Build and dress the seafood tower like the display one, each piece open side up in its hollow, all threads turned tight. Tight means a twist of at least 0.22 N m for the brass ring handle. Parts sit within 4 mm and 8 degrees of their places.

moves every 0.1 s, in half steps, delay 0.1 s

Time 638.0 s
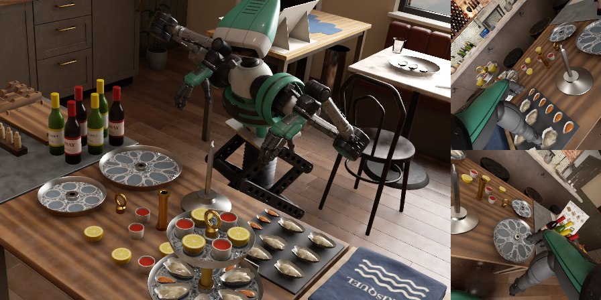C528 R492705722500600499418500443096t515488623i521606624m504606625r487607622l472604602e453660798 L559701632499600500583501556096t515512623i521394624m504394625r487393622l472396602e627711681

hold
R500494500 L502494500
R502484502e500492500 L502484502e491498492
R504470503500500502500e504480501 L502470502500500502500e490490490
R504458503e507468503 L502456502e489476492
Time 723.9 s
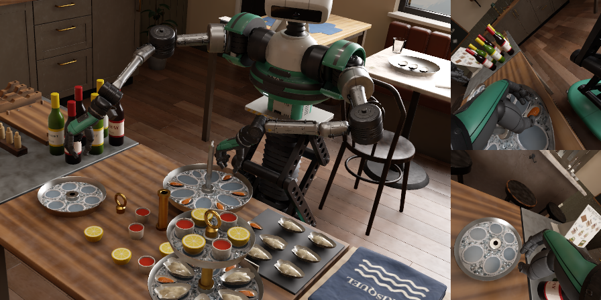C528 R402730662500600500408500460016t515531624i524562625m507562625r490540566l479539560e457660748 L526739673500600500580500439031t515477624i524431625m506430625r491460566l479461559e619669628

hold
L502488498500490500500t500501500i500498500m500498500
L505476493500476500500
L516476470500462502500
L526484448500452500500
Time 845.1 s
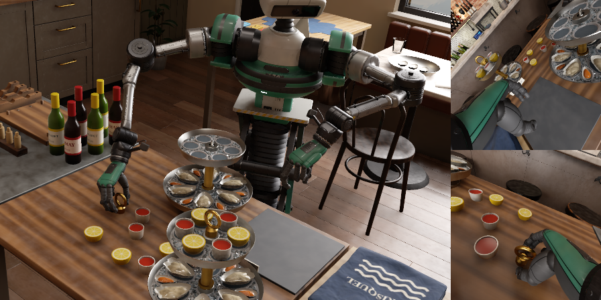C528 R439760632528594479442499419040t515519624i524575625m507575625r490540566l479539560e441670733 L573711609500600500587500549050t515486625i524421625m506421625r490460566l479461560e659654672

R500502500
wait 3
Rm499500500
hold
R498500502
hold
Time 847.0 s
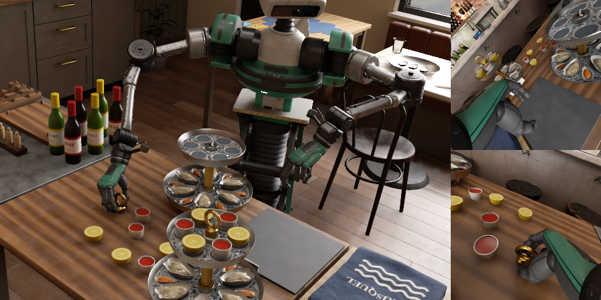C528 R439760632528594479442499419026t515525624i524566626m506565625r490540566l479539560e441670733 L573711609500600500587500549050t515486625i524421625m506421625r490460566l479461560e659654672

Rt500501500i500499500m500499500
Rt501507499i499496499m500498499r500500499l500500499
Rt501514497i499493498m500496498r500500497l500500497
Rt501515496i499493498m500494497l501500497
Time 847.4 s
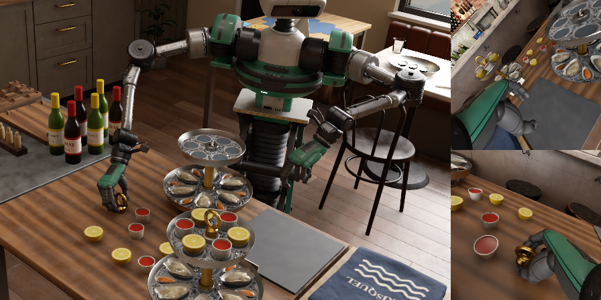C528 R439760632528594479442499419024t515525624i524565626m506563625r490540566l479539559e441670733 L573711609500600500587500549050t515486625i524421625m506421625r490460566l479461560e659654672

Rt501511497i499494498m500496498r500500497
R500500500t500509498r500500497l501501497
hold
Ri500494499r500500497l500500498
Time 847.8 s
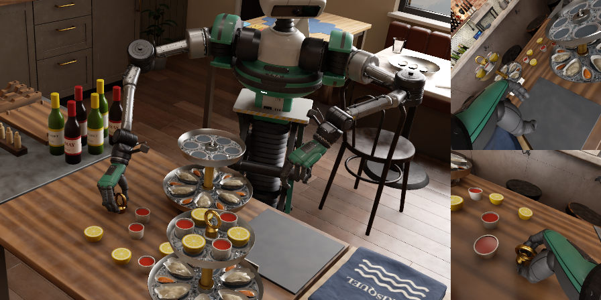C528 R439761632528594479442499419022t515526624i523564625m506563625r491540562l479540555e441670733 L573711609500600500587500549050t515486625i524421625m506421625r490460566l479461560e659654672

Rr500500497l500500498
R500488500
R500468500t500510498r499501498l500501498e493478505
R504440501
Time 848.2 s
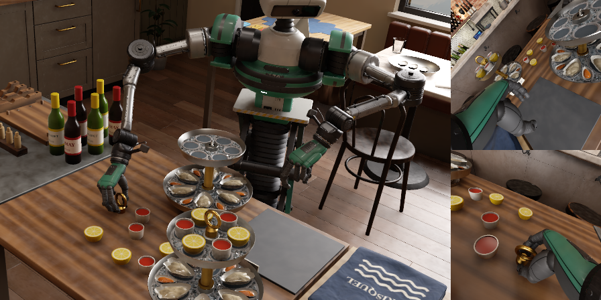C528 R439758632528594479442499419022t515526624i524564625m506563625r490540558l479540553e441668734 L572711609500600500587500549050t515486625i524421625m506421625r490460566l479461560e659654672

R512416502500496500500
R520402504t501512497m499495499r500501499l500501499
R526398505500494500500t502514497i499493498
R529398506500494500500m500494498r500501499l500501499
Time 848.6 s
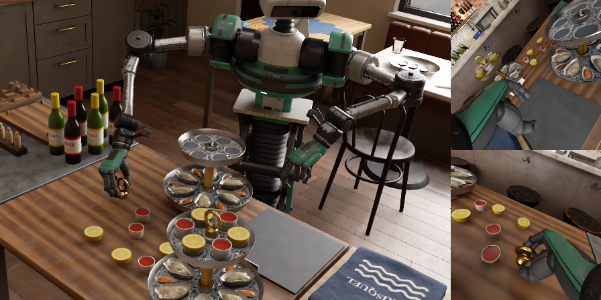C528 R443739633528594480444499417022t515526624i524564625m506563625r490541557l478541552e438661741 L573711609500600500587500549050t515486625i524421625m506421625r490460566l479461560e659654672

R531398506500494500500t502515497i498492498m500493498r500501499
R531400508500492500500
R531398508500492498500t501515496r500501499
R531400508500494498500
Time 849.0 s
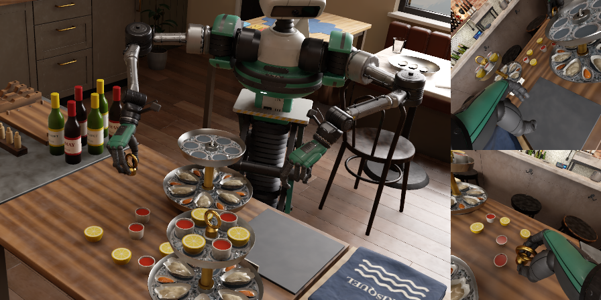C528 R450717635529594481448499415022t515527625i524564626m506563626r490542556l478542551e437657748 L573711609500600500587500549050t515486625i524421625m506421625r490460566l479461560e659654672

R535402509500494500500
R549410511500492500500
R564420514502492500500
R578440519502492500500
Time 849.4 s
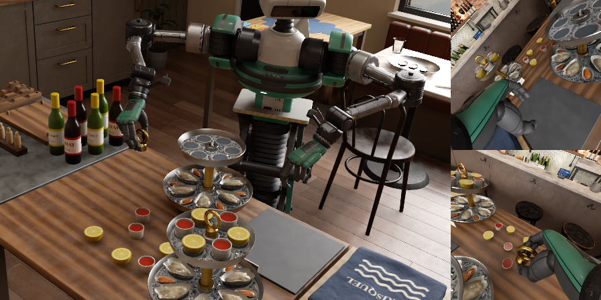C528 R458700637530594482451499413021t515527624i523564626m506563626r490542556l478542551e436654751 L573711609500600500587500549050t515486625i524421625m506421625r490460566l479461560e659654672

R591462524500492500500e499488496
R597482527500492498500e499488494
R601492527500494498500
R600498529500494500500
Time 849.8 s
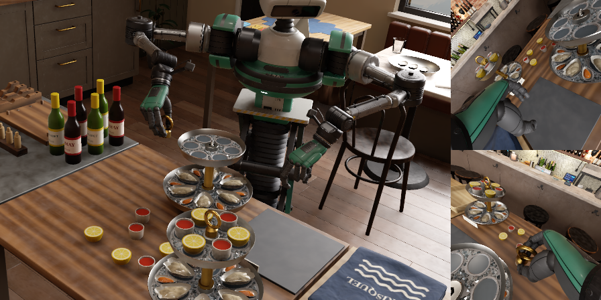C528 R477693642531594484456499410021t515527624i523564626m506563626r490542556l478542551e437652749 L573711609500600500587500549050t515486625i524421625m506421625r490460566l479461560e659654672

R600498529500492500500
R599498527
R595498524500494500500
R577504521500494500500
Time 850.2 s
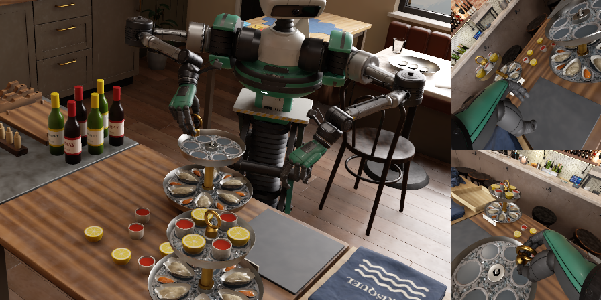C528 R501693648531594485461498408021t515527624i523564626m506563626r490542556l478542551e438651742 L573711609500600500587500549050t515486625i524421625m506421625r490460566l479461560e659654672

R550514514
R525516507500498498500
R509508504
hold
